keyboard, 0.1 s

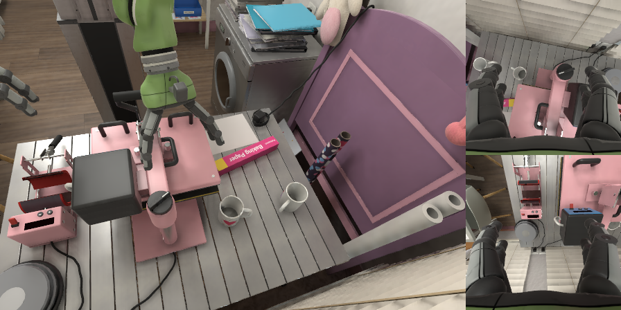R -404 364 313, 0 100 0, 95 0 30, 126, tips 18 -74 147, 18 74 147, -18 74 147, -18 -74 147. L -49 403 287, 25 84 -47, -88 0 -47, 126, tips 18 74 147, 18 -74 147, -18 -74 147, -18 74 147. Camera 838, 11 82 57, 99 -13 0

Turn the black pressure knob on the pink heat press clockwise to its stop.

-
